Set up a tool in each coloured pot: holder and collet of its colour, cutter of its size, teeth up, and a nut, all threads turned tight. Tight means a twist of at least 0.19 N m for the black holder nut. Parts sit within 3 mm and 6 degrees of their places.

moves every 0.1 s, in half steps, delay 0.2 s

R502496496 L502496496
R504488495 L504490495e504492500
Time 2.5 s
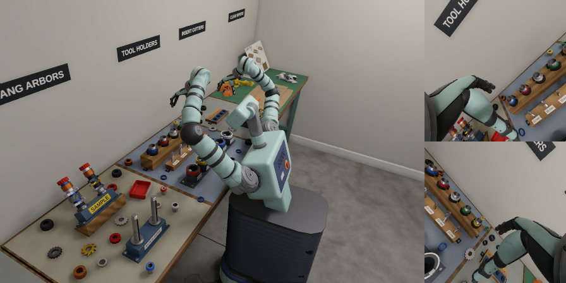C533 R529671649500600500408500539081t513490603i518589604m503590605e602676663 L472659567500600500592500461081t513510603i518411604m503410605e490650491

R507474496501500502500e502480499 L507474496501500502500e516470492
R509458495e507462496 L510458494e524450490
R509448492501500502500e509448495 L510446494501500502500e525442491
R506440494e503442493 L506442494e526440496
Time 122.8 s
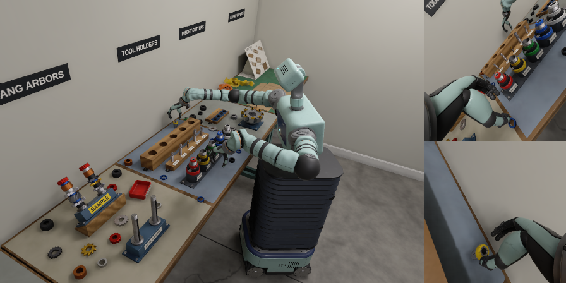C533 R450733672500600500401500512044t512511605i520568606m506567605e547693684 L518701509500600501582500443040t513487605i520434605m505434606e598653451

L499492449500498500500
L500496474
hold
hold
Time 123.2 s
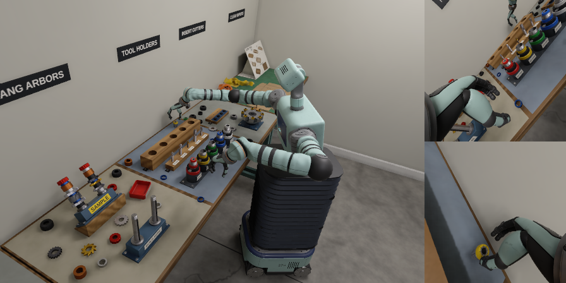C533 R451733672500600500401500512044t512511605i520568606m506567605e547693684 L518700494500600501584501446040t513487605i520434605m505434606e604652451

hold
hold
L503496501
hold
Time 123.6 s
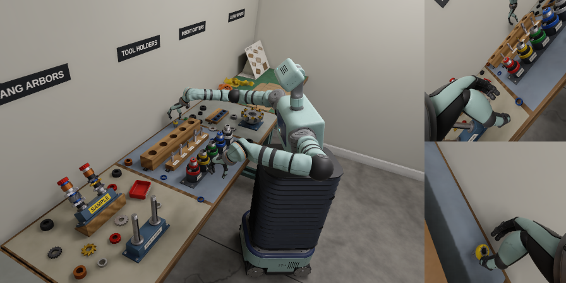C533 R451733672500600500401500512044t512511605i520568606m506567605e547693684 L518700494500600501584500446040t513487605i520434605m505434606e604652451

L502496503
R502496503
hold
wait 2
R504518502
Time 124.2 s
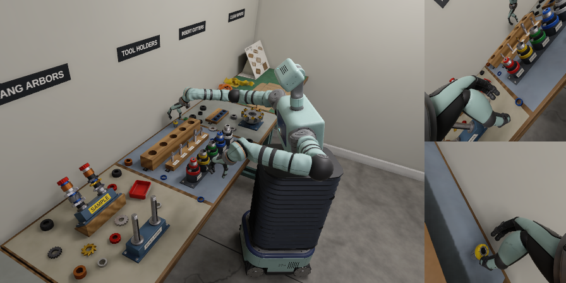C533 R450733672500600500401500512044t512511605i520568606m506567605e547693684 L518700494500600501584500446040t513487605i520434605m505434606e604652451

R504538507
R504540507
R504530502
R503516501
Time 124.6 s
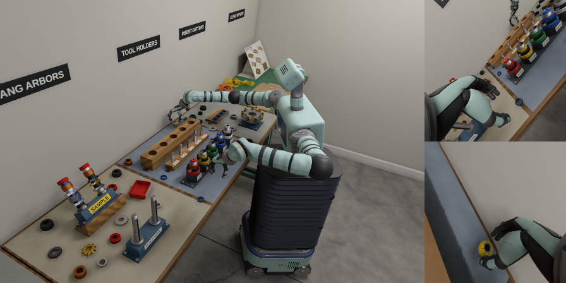C533 R451739673500600500401500512044t512511605i520568606m506567605e547696683 L518700494500600501584500446040t513487605i520434605m505434606e604652451

hold
hold
hold
hold
Rt500505500i500495500m500495500
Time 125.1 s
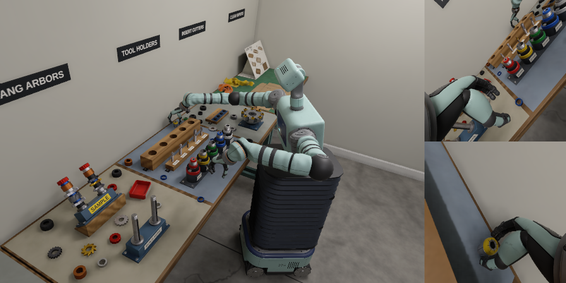C533 R451742673500600500401500512044t512511605i520568606m506567605e547697683 L518700494500600501584500446040t513487605i520434605m505434606e604652451

hold
Rt500505500i500495500m500495500
Rt500505500i500494500m500495500
Rt500504500i500494500m500495500
Rt500504500i500494500m500495500
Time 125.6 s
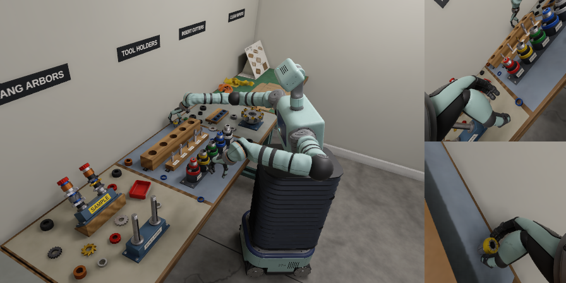C533 R451742673500600500401500512033t513516605i520562606m506562605e547697683 L518700494500600501584500446040t513487605i520434605m505434606e604652451

Rt500499500i500494500m500495500
Rt500499500i500499500m500495500
Rt501507499i499496499m499498499
Rt501515497i499495498m499498498
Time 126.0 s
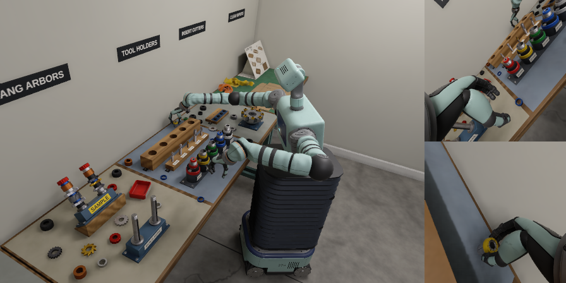C533 R451742673500600500401500512028t512516605i520557606m506556605e547697683 L518700494500600501584500446040t513487605i520434605m505434606e604652451

Rt502518496i499493498m499497498
Rt501513497i499494498m500497499
Ri499492498m500495499
hold
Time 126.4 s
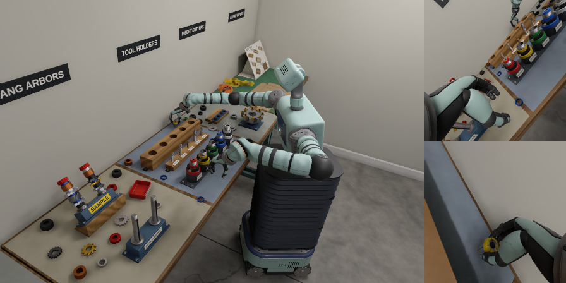C533 R451742673500600500401500512025t513520604i520557606m505557605e547697683 L518700494500600501584500446040t513487605i520434605m505434606e604652451

R503490501
R503478501
R505456497500498500500
R506434491500494500500
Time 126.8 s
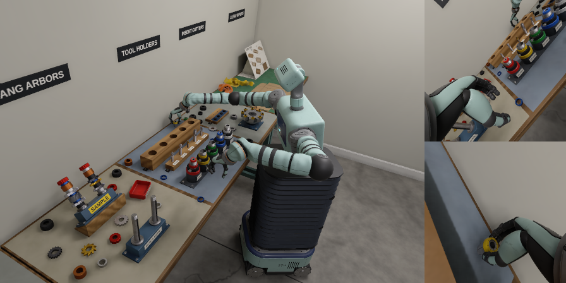C533 R451741673500600500401500512025t513519604i520557606m505557605e547697683 L518700494500600501584500446040t513487605i520434605m505434606e604652451

R513420475500490500500t501513497
R522418456500486500500t501515497i499491498m500494498
R530428439500486500500t501516496i499490498
R536440426500486500500t501517495m500493497
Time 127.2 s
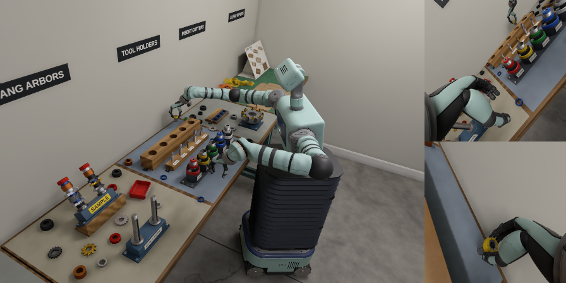C533 R453725668500600500400500504025t513519604i520557606m505557605e548691686 L518700494500600501584500446040t513487605i520434605m505434606e604652451

R540452416499484498500i499490497
R542464413499484498500t501517496
R543472410499484498500
R544478407499484498500
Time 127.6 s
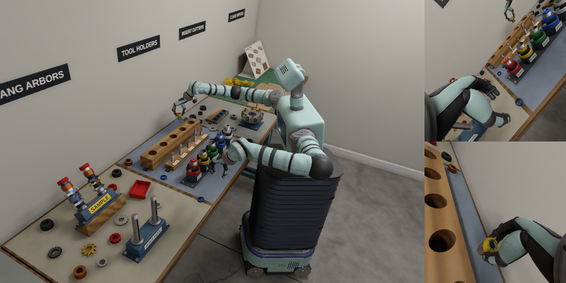C533 R461715650500600501400500493024t512520604i521557606m505556605e548688687 L518700494500600501584500446040t513487605i520434605m505434606e604652451

R543480405498484501500e485492483
R544482407498484501500
R545484409499484498500
R544486407499484498500
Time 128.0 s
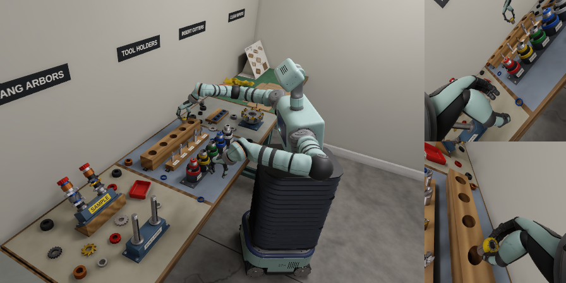C533 R470711630499600501402499481024t512519605i521556605m505556605e546686684 L518700494500600501584500446040t513487605i520434605m505434606e604652451

R544484407499486498500
R545484409499486498500
R543484410500484500500
R542482408498484501500
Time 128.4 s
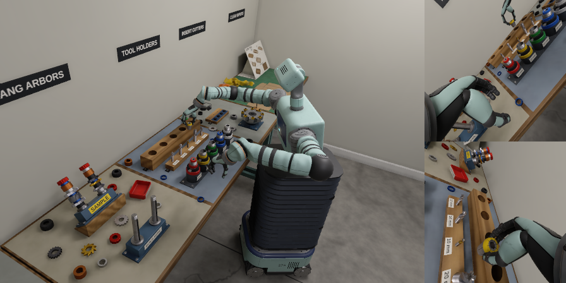C533 R479709612500600501404500472024t512519605i521556605m505556605e542686679 L518700494500600501584500446040t513487605i520434605m505434606e604652451

R543484410497484499500t503517495m500494498
R545484409499484498500
R543484410500484500500
R543484410498486501500
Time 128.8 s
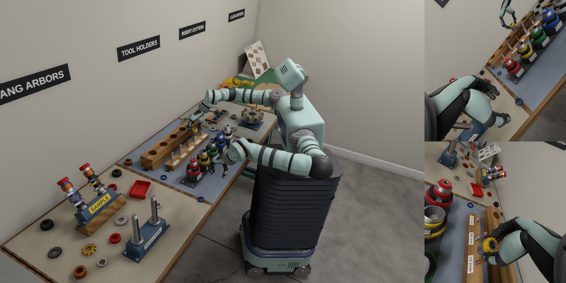C533 R489706589500600500409500459024t512519604i521557605m505556605e535683665 L518700494500600501584500446040t513487605i520434605m505434606e604652451

R544488414498486501500e485500434
R541496418500486500500e488506435
R532508438499488498500
R520522464499490498500
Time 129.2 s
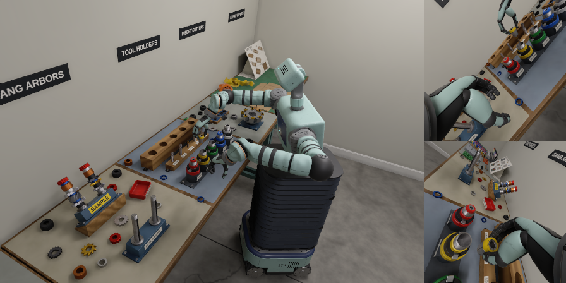C533 R498704569500600501414500449024t513520604i521557605m506556605e531682651 L518700494500600501584500446040t513487605i520434605m505434606e604652451

R509522485498494501500
R505510497
hold
hold
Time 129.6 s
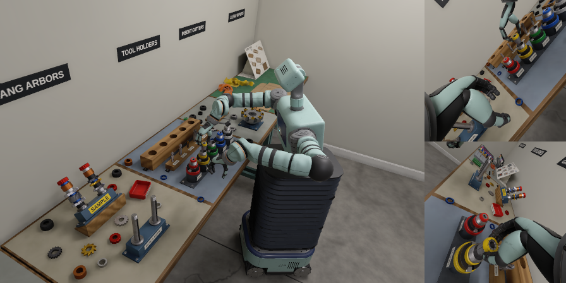C533 R500709563500600500416500445024t513520604i521557605m506556605e531685647 L518700494500600501584500446040t513487605i520434605m505434606e604652451

hold
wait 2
L502496503
hold
R502496503
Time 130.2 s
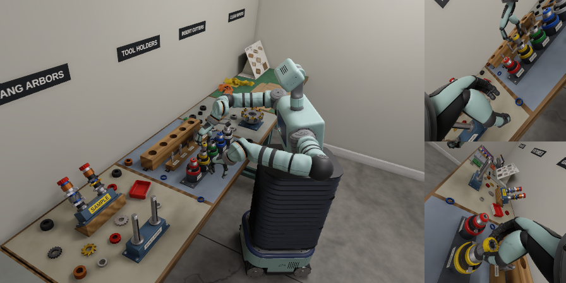C533 R500709563500600500416500445024t513520604i521557605m506556605e531685647 L518700494500600501584500446040t513487605i520434605m505434606e604652451

hold
R502496503
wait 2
R497512507
R495528510
R498530508
R500522504
